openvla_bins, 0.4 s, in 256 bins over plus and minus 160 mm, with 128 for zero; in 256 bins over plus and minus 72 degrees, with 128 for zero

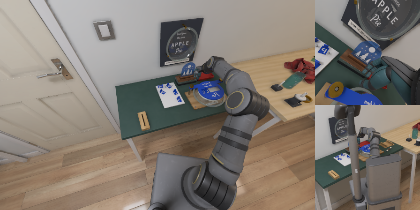R 264 -186 807, -5 58 82, -5 -82 57, 16, tips 12 25 105, 20 54 105, 5 54 105. Base. Camera 1461, 0 -60 -80

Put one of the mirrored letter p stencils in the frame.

128 128 128 128 128 128 52 128 128 128 128 128 128 128 128 128 142 147 128
